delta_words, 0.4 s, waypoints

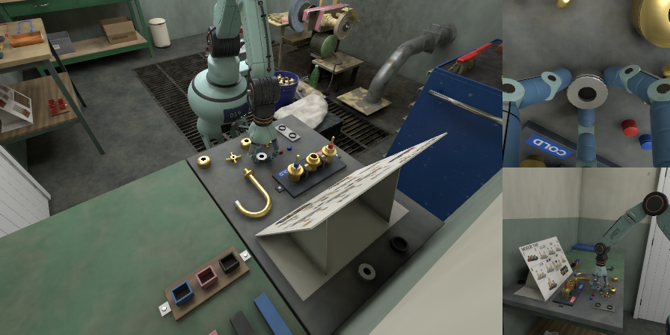R 35 585 612, 0 100 -1, 70 1 71, 35, tips 0 -24 147, 23 13 147, -22 13 147. Base. Camera 600, 0 72 69, 100 0 0

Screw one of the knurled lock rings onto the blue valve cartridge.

R right 0 tipaway 0 close 18t500514494i483490491m517489492 B500500500
